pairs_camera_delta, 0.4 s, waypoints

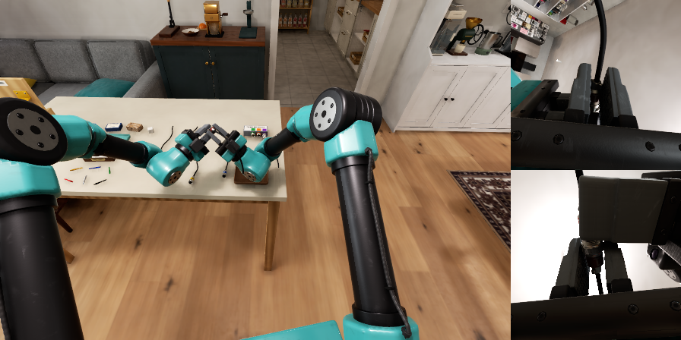R -135 -127 732, -71 -63 -30, -65 76 -5, 18. L -158 -133 771, 62 -71 33, -53 -69 -49, 14. Camera 703, 0 -70 -71

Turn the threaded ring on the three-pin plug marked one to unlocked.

R: position x=+0 y=+2 z=-1 rotation rx=+13.4 ry=+9.3 rz=-28.1 grip=-2 | L: position x=+0 y=+0 z=+0 rotation rx=-0.1 ry=+0.0 rz=+0.0 grip=-13
